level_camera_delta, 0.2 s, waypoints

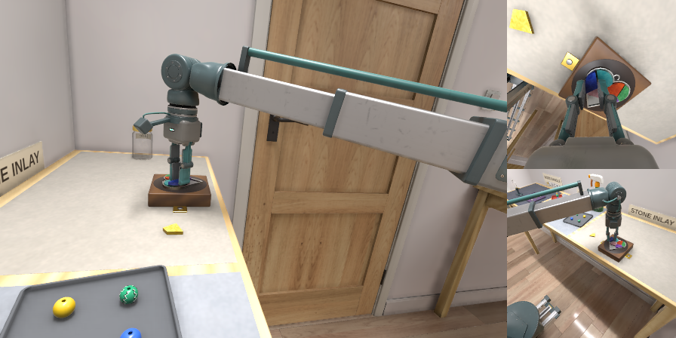R -149 210 602, 0 100 0, -80 0 61, 21. Base. Camera 1227, 3 28 96, 99 -12 0

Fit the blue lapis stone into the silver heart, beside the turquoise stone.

R500503501500500500494 B500500500
